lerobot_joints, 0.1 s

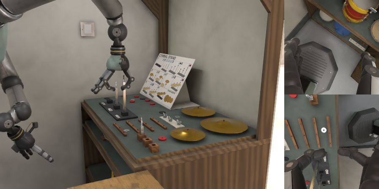R joints 117 49 -127 109 -70 12 -24, 495 -301 1002, -2 0 -100, -99 17 2, 22, tips 0 -21 129, 23 99 132, 0 19 131, -23 98 133. L joints 17 -4 -96 82 -67 -106 -85, 208 -81 700, 53 15 -83, 37 -93 6, 126, tips 0 76 145, 23 -74 147, 0 -74 147, -23 -74 147. Torso joints 794. Base. Camera -20 -1272 1254, 53 81 -24, 84 -55 -1
{"right_j1.pos": 117.0, "right_j2.pos": 49.1, "right_j3.pos": -127.1, "right_j4.pos": 109.1, "right_j5.pos": -69.8, "right_j6.pos": 12.1, "right_j7.pos": -24.1, "right_grip.pos": 18, "right_thumb_x.pos": 0.0, "right_thumb_y.pos": -20.8, "right_thumb_z.pos": 128.8, "right_index_x.pos": 23.0, "right_index_y.pos": 99.3, "right_index_z.pos": 132.1, "right_middle_x.pos": 0.0, "right_middle_y.pos": 19.4, "right_middle_z.pos": 130.7, "right_ring_x.pos": -23.0, "right_ring_y.pos": 97.8, "right_ring_z.pos": 133.4, "left_j1.pos": 16.8, "left_j2.pos": -3.6, "left_j3.pos": -96.4, "left_j4.pos": 81.9, "left_j5.pos": -67.0, "left_j6.pos": -105.7, "left_j7.pos": -84.8, "left_grip.pos": 100, "left_thumb_x.pos": 0.0, "left_thumb_y.pos": 75.7, "left_thumb_z.pos": 144.9, "left_index_x.pos": 23.0, "left_index_y.pos": -74.0, "left_index_z.pos": 146.6, "left_middle_x.pos": 0.0, "left_middle_y.pos": -74.0, "left_middle_z.pos": 146.6, "left_ring_x.pos": -23.0, "left_ring_y.pos": -74.0, "left_ring_z.pos": 146.6, "t1.pos": 793.7, "forward.pos": 0.0, "left.pos": 0.0, "turn_left.pos": 0.0}

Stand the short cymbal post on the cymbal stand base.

{"right_j1.pos": 115.4, "right_j2.pos": 53.6, "right_j3.pos": -129.7, "right_j4.pos": 105.3, "right_j5.pos": -68.8, "right_j6.pos": 10.0, "right_j7.pos": -32.1, "right_grip.pos": 18, "right_thumb_x.pos": 0.0, "right_thumb_y.pos": -20.7, "right_thumb_z.pos": 128.8, "right_index_x.pos": 23.0, "right_index_y.pos": 102.3, "right_index_z.pos": 129.3, "right_middle_x.pos": 0.0, "right_middle_y.pos": 18.6, "right_middle_z.pos": 130.5, "right_ring_x.pos": -23.0, "right_ring_y.pos": 102.4, "right_ring_z.pos": 128.7, "left_j1.pos": 16.8, "left_j2.pos": -3.6, "left_j3.pos": -96.4, "left_j4.pos": 81.9, "left_j5.pos": -67.0, "left_j6.pos": -105.6, "left_j7.pos": -84.8, "left_grip.pos": 100, "left_thumb_x.pos": 0.0, "left_thumb_y.pos": 75.7, "left_thumb_z.pos": 144.9, "left_index_x.pos": 23.0, "left_index_y.pos": -74.0, "left_index_z.pos": 146.6, "left_middle_x.pos": 0.0, "left_middle_y.pos": -74.0, "left_middle_z.pos": 146.6, "left_ring_x.pos": -23.0, "left_ring_y.pos": -74.0, "left_ring_z.pos": 146.6, "t1.pos": 793.7, "forward.pos": 0.1, "left.pos": -0.2, "turn_left.pos": 0.0}
